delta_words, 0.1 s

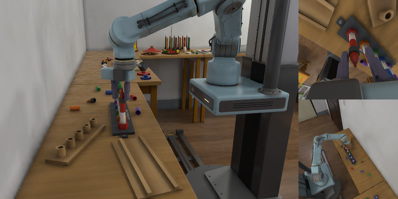R -76 240 782, 0 100 0, -90 0 43, 33. Base. Camera 361, 0 30 95, 100 0 0

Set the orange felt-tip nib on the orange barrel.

R left 1 up 28 away 5 ccw 1 B500500500
